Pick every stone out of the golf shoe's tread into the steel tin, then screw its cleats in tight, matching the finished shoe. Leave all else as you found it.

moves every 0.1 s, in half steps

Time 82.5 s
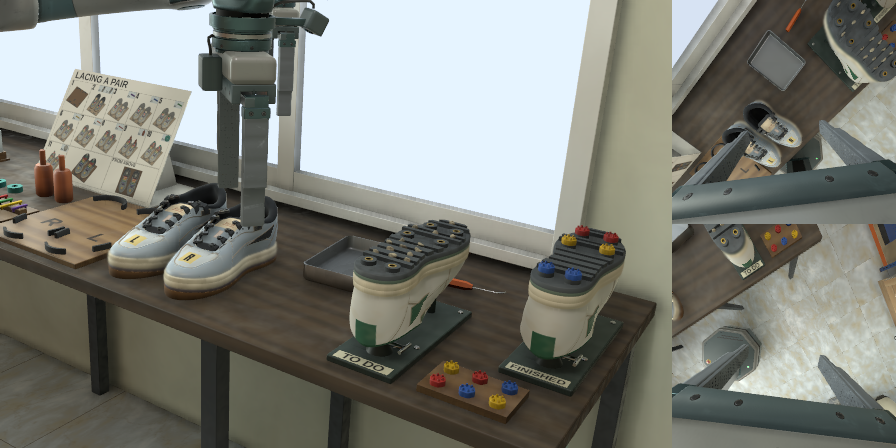C519 R475568468500600500530500405128e413494410 L475568609500600500530500405128e424520674

R496498501 L498498501
B502501505
B507504517
B513507533
B518510548
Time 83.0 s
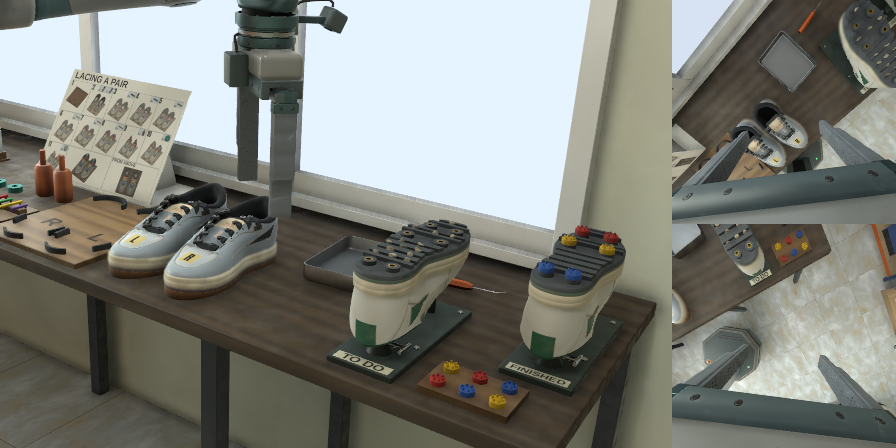C519 R483569481500600501537500407128e423494417 L474568622500600501537501407128e420520681

B522513559
R499496506 B525515565
R496496501 B525515565
B523514561
B519512553
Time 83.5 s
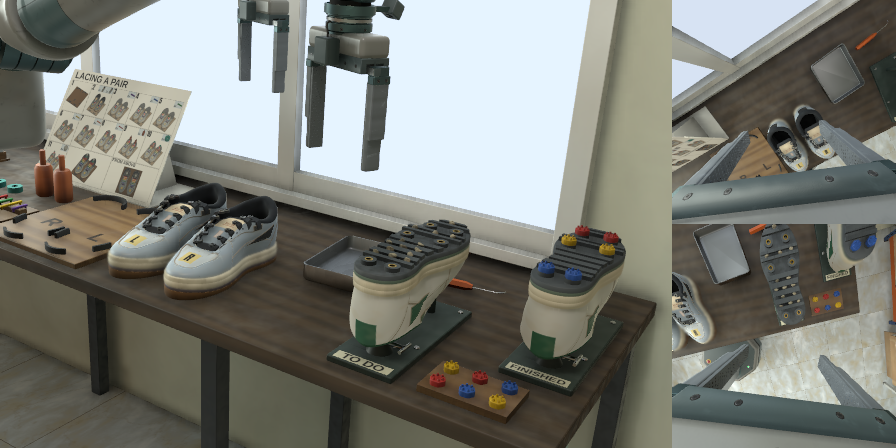C519 R506569531500600500558500418128e462494452 L463569666500600500558500419128e396520709

B515509541
B509505526
hold
hold
hold
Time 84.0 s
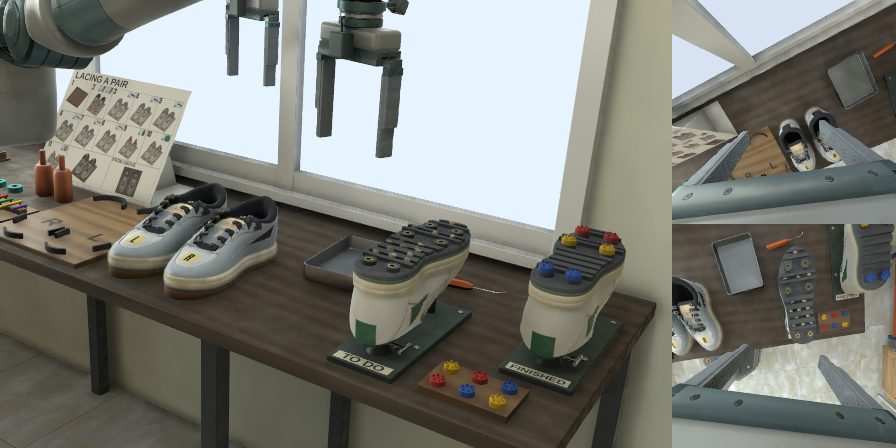C519 R509568544500600500563500422128e473495467 L458568675500600500563500422128e387520717

hold
hold
hold
hold
hold
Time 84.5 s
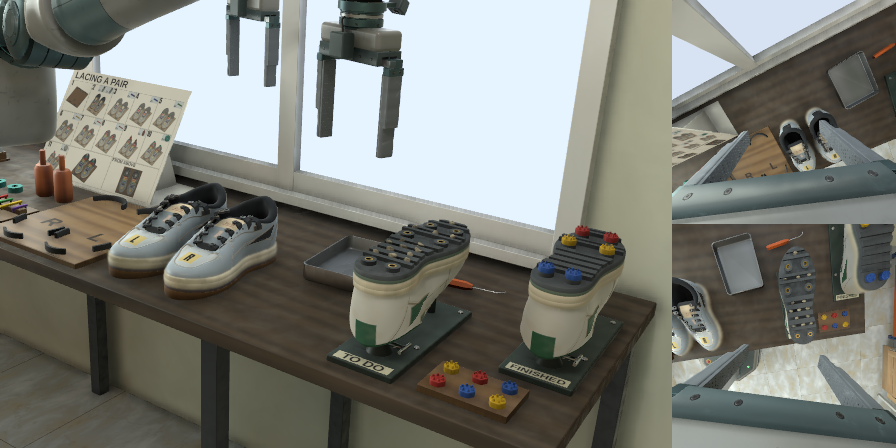C519 R510568544500600500563500422128e473494467 L458569676500600500563500422128e387520717

hold
hold
hold
hold
R494508492500500500460 L492500500500498500460
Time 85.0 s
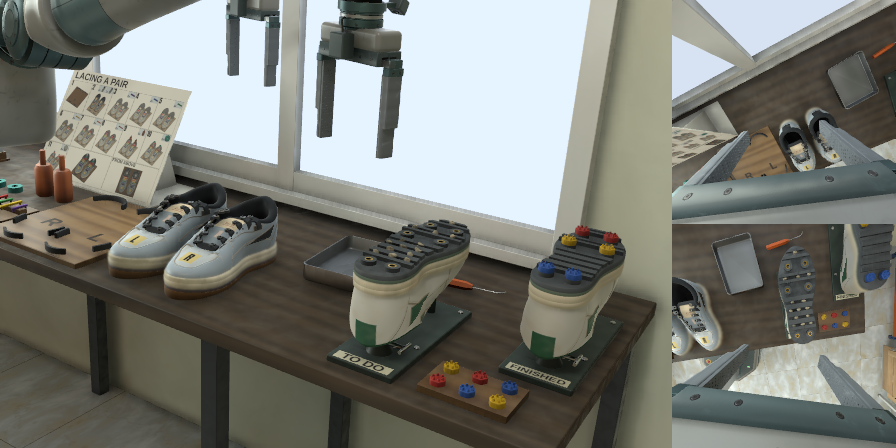C519 R509569544500600500563500422125e473494467 L458568675500600500563500422128e387520717

R490520481500500500460 L488500499500496500460e493486502
R487532468500500500460 L488502499500496500460e491482504
R487536462500500500460 L490500500500498500460e493482502
R485540461500500500460e491572467 L490500500500498500460
R484544463500500500488e484546472 L489502502500496500477
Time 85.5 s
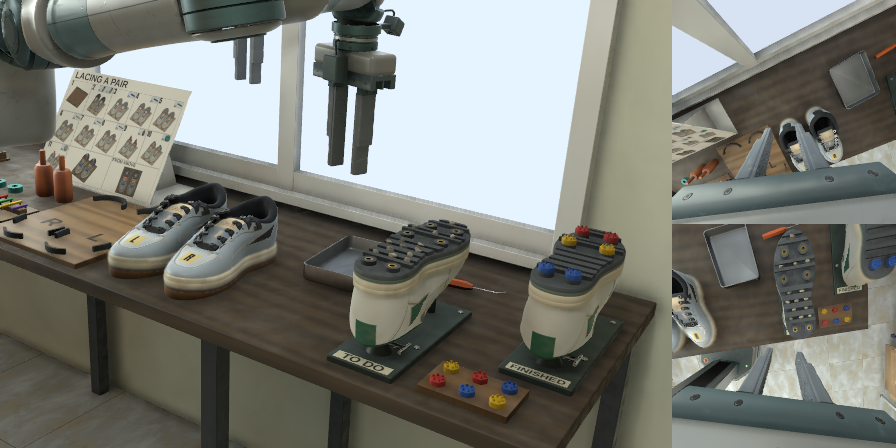C519 R507577537499600501563501422040e471508460 L457569675500600500565501424030e385517718

R483548459e474514473 L485504503500494500500
R482550455e467486476 L481504504500494500500
R482552455498504500500 L477504503500494500500
R500558475499530498500 L473506502500490500500
R523564508497560495500 L467510500500486500500
